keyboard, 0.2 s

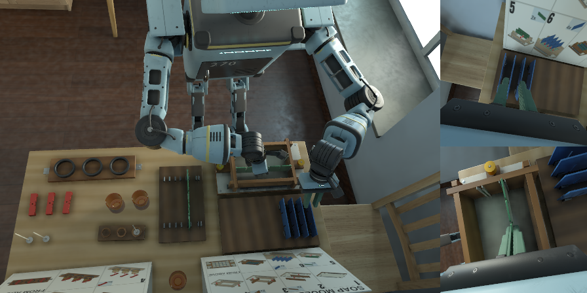R 278 1051 461, 41 91 4, 9 0 -100, 2. L 407 971 306, 5 90 -42, -100 1 -9, 22. Base. Camera 1914, 10 88 46, 99 -11 0

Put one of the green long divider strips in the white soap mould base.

R> f5 x2
